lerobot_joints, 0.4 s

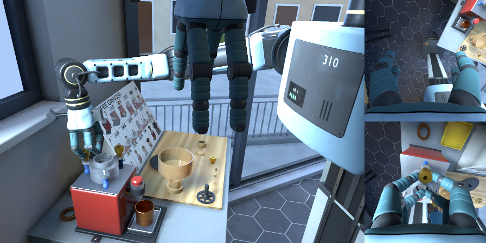R joints 74 24 -67 52 -108 98 -55, 592 -218 224, -10 2 -99, -19 -98 0, 18, tips 19 -16 130, 19 18 130, -19 5 126, -19 -6 126. L joints 142 43 -109 107 -50 97 -29, 383 153 506, 0 0 -100, 0 -100 0, 112, tips 19 66 131, 19 -66 131, -19 -66 131, -19 66 131. Torso joints 785. Base. Camera 460 435 605, -17 -89 -42, -98 17 3
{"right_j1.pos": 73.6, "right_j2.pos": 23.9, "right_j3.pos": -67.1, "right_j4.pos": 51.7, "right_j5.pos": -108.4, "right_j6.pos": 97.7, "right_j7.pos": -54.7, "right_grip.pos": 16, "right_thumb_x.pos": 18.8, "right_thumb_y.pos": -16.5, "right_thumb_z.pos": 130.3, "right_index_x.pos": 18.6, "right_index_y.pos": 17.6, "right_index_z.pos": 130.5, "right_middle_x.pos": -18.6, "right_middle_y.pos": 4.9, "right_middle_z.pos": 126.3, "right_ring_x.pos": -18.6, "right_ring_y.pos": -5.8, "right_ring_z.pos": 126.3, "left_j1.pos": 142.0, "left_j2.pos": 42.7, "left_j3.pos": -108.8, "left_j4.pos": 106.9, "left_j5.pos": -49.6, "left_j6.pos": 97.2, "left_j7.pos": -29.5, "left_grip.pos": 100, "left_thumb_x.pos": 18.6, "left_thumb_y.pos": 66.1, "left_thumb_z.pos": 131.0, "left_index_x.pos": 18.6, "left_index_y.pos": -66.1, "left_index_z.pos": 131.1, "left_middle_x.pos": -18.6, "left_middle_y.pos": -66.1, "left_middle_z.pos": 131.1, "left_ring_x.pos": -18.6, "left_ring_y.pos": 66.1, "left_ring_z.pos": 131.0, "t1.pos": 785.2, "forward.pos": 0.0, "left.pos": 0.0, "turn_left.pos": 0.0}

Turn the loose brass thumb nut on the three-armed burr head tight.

{"right_j1.pos": 71.1, "right_j2.pos": 24.4, "right_j3.pos": -62.1, "right_j4.pos": 53.5, "right_j5.pos": -109.7, "right_j6.pos": 94.4, "right_j7.pos": 5.1, "right_grip.pos": 2, "right_thumb_x.pos": 18.9, "right_thumb_y.pos": 3.6, "right_thumb_z.pos": 121.2, "right_index_x.pos": 18.6, "right_index_y.pos": -11.3, "right_index_z.pos": 115.5, "right_middle_x.pos": -18.6, "right_middle_y.pos": -10.7, "right_middle_z.pos": 117.2, "right_ring_x.pos": -18.6, "right_ring_y.pos": 9.9, "right_ring_z.pos": 117.5, "left_j1.pos": 142.1, "left_j2.pos": 42.7, "left_j3.pos": -108.7, "left_j4.pos": 107.0, "left_j5.pos": -49.5, "left_j6.pos": 97.2, "left_j7.pos": -29.4, "left_grip.pos": 100, "left_thumb_x.pos": 18.6, "left_thumb_y.pos": 66.1, "left_thumb_z.pos": 131.0, "left_index_x.pos": 18.6, "left_index_y.pos": -66.1, "left_index_z.pos": 131.1, "left_middle_x.pos": -18.6, "left_middle_y.pos": -66.1, "left_middle_z.pos": 131.1, "left_ring_x.pos": -18.6, "left_ring_y.pos": 66.1, "left_ring_z.pos": 131.0, "t1.pos": 785.3, "forward.pos": 0.0, "left.pos": 0.0, "turn_left.pos": 0.0}
